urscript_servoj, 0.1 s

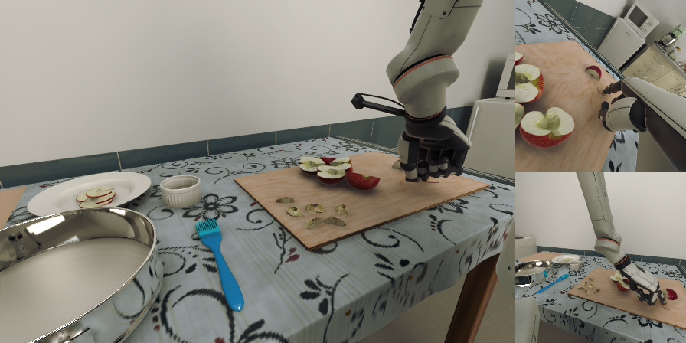R joints 66 27 131 -100 36 133, 162 -477 17, 0 -1 -100, -55 -83 1, 0, tips 28 99 148, 31 167 169, 9 63 104, -14 57 92, -30 55 83. Torso joints 503. Camera 338 154 273, 29 -89 -35, -95 -30 -2
servoj([1.1448, 0.4657, 2.2906, -1.7442, 0.6317, 2.3260])
rq_move(255)
set_thumb([0.028, 0.099, 0.148])
set_index([0.031, 0.167, 0.169])
set_middle([0.009, 0.063, 0.104])
set_ring([-0.014, 0.057, 0.092])
set_little([-0.030, 0.055, 0.083])
set_torso([0.503])

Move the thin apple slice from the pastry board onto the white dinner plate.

servoj([1.1535, 0.4229, 2.2939, -1.6499, 0.6205, 2.2266])
rq_move(254)
set_thumb([0.027, 0.103, 0.144])
set_index([0.028, 0.162, 0.171])
set_middle([0.009, 0.062, 0.104])
set_little([-0.030, 0.055, 0.084])
